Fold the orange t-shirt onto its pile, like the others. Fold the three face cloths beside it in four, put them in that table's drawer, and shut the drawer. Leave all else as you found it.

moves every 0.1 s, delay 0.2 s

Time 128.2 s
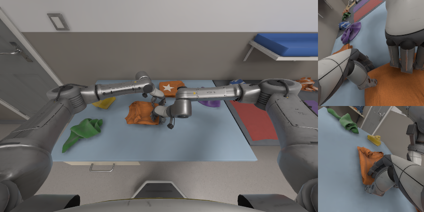C548 R499642339486599510419483557032t515527634i525574636m506574636r489575631e610571314 L498643371483598497403482483031t515473635i525425636m506425635r489425631e411577322 E500548

hold
R499503500 L498502499
hold
hold
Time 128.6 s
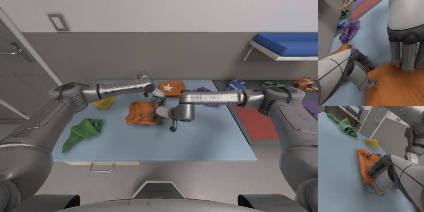C548 R499642340482598513420478556032t515527634i525575636m506575635r489575631e611572313 L499643372481598496403480483032t515474634i525426635m506425635r489425631e412577322 E500548

Rm500500501 Lt500499501i499499500
R499502500t500499500
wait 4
Rt500502501i500496500m500496500r500497500 L498503499t501496500i501502500m500503500r500503500
R498502500t501504501i500494500m500494500r500495500 L497502499t501494500i501504500m500505500r500504500
R497502501i500494500 L496502499r500504500
R496502501t501506500i500494500m500494500r500495500 L495502498t501494500i500504500m500505500r500504500
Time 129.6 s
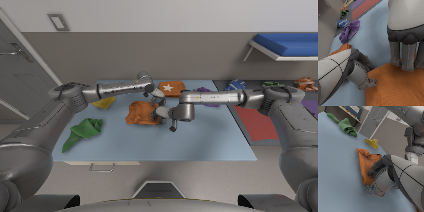C548 R500642340482598513420478556030t515527634i525573636m506573636r489574631e611572313 L498643372481598496403480483029t515472635i525426635m506427635r489426631e412577322 E500548

R496502500t501506500i500494500m500494500r500495500 L495502498t501494499i500504500m500505500r500504500
R497502500t501506500i500494500m500494500r500495500 L496502498t501494500i500504500m500505500r500504500
R497501500t501506500i500493500m500494500r500495500 L496502498t501495500i500505500m500505500r500504500
R497501500t501506499i500493499m500494499r500495500 L496502498t501495500i500505500m500506500r500504500
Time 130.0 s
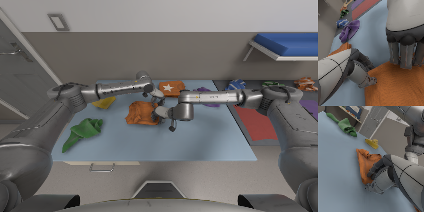C548 R498642340482597513420478556017t516533635i525566636m506566636r489567631e610573314 L497642371481598497403480483019t516467634i525431635m506432636r489431631e411577322 E500548

R497502500t501507499i500492499m500493499r500495500 L495502498t501494500i500505500m500506500r500504500
R497502500t501507499i500492499m500493499r500495500 L495502498t501494500i499506500m500507499r500504500
R497502500m500497500r500495500 Lt500499500i499507500m500508499r500504500
R498502499t501506500i499493499m500500499r500495500 Lt500500499i499508499m500508499r500504500
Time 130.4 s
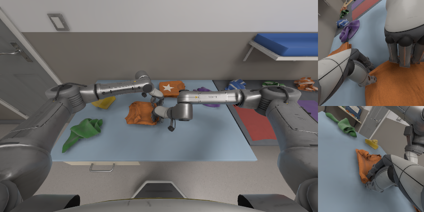C548 R497642341482597514420477556007t516538635i526560636m507561636r489561631e610573314 L496642371481598497403480483012t516464635i526434636m507436637r489436631e409576321 E500548

Rt501510498i498494498m500497499r500494500 L498503499i500510499m500508499r500505500
Rt503526490i496485494m499491497r500493500 Li500510499m500508499r500505500
Rt505539480i494477489m499486495 Li499509498m500507498r500505500
Rt506543476i494474487m499486493 Lt502487497i498508497m499505497r500506500
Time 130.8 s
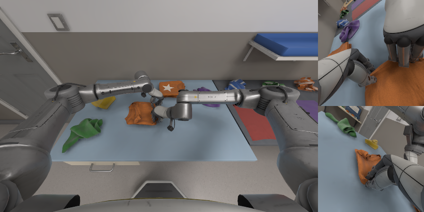C548 R497642341482597514420477556003t516539636i526556636m507560635r489556632e609573314 L495642371481598497403480483010t516466635i526439637m507442637r489441631e409577321 E500548

R499503499t505540478 L498503499t504470490i496515494m499509495
Rt505537479m500495497 Lt506456480i494521489m498513492
R499502499t505537479i492471486 Lt507453477i494523488m498514492
Rt505537479m499495498 Lt506454477i493523488
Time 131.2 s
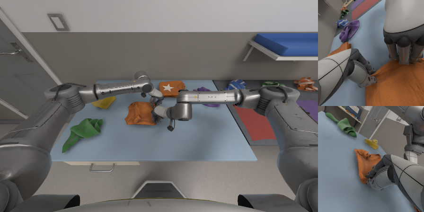C548 R497642341482597513420477556000t518546633i526559637m506549631r489551632e609573314 L495642371481598497403480483005t516467635i525446635m507446636r489447631e409577321 E500548

Rt505537479 Lt506455477
Rt505536479 Lt506455477i493525487m496515492
Rt505535480 Lt506455477
Rt504535480 Lt506455478m496516492
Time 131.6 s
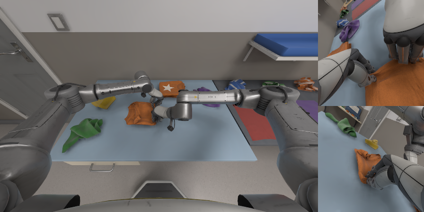C548 R497642341482597513420477556000t518548633i527559637m505548631r489551632e609573314 L495642371481598497403480483003t516464635i525445636m510445636r489448631e409577321 E500548

Rt504535479 Lt506455478
Rt504534480 Lt506455477
Rt504534480 Lt506455477i492526487
Rt504534480 Lt506455477
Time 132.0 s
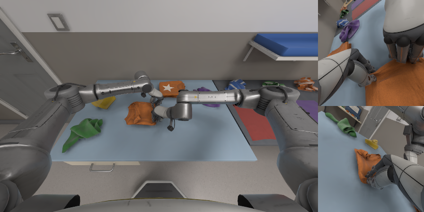C548 R497642341482597513420477556000t518549633i528559637m505546631r489551631e609573314 L495642371481598497403480483002t516463635i526445636m508445637r489448631e409577321 E500548

R498500499t504534480 L498500499500500499500t506455477
R498495499499500499500t504534480 L498496499500500498500t506455477
R496488498497500497500t504534480 L497489499501500497500t506455477m496517491
R495481498497501496500t504534480 L495482500501500496500t506455477
R493478498497501496500t504534480 L494478500501500495500t506455477
